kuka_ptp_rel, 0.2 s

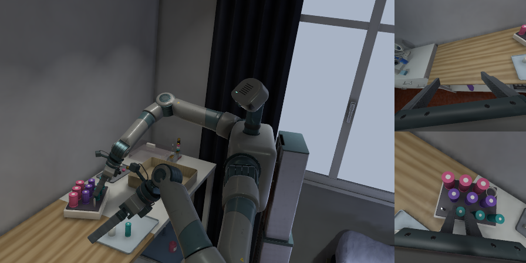R joints 98 22 -124 92 69 -48 -109, 738 -101 103, 42 8 -90, 20 -98 0, 24. L joints -6 76 39 141 -109 95 29, 469 491 371, 67 11 -73, -8 -97 -22, 128. Torso joints 730. Base. Camera 139 1345 1059, 9 -93 -36, -99 -14 10

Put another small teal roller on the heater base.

R: PTP_REL {A1 -0.08, A2 -0.11, A3 0.03, A4 -0.21, A5 0.27, A6 -0.12, A7 -0.26}
R: GRIP(35.4)
